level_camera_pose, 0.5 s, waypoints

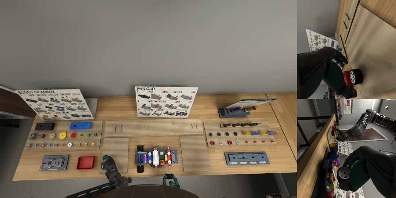R 129 785 -215, -19 53 82, -94 -35 1, 38, tips 15 19 124, 24 72 126, 6 72 125, -10 42 56. L -291 839 -164, -68 71 -18, 24 -1 -97, 75, tips 15 -2 124, 24 -92 125, 6 -92 125, -10 -40 66. Base. Head 0 69. Camera 887, 0 93 36, 100 0 0
R532696196481553582406465501038t500500500i500500500m500500500r500500500 L427710209432571482524499403075t500500500i500500500m500500500r500500500 B500500500 E500500

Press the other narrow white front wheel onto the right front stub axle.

R537710197480547586406465498023t501522495i499489498m500489497 Li500499500r500500499 E499500
